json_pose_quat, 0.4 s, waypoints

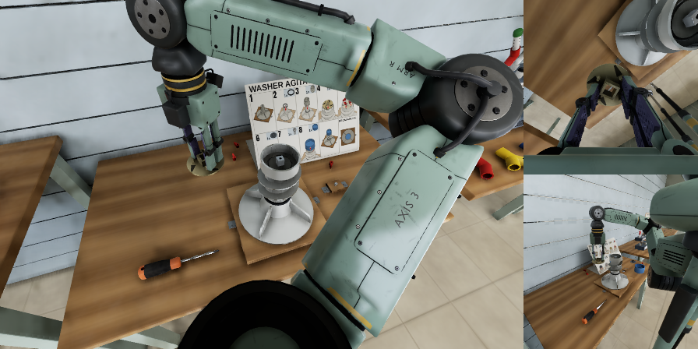R 567 133 289, 1 1 -100, -42 -91 -1, 36. Base. Head 2 49. Camera 234 3 607, 66 2 -75, 3 -100 0
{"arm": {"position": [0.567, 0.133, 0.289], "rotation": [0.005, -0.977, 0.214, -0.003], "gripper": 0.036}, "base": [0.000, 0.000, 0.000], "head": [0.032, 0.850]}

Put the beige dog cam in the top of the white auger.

{"arm": {"position": [0.559, 0.034, 0.298], "rotation": [0.000, -0.940, 0.342, 0.001], "gripper": 0.028}}
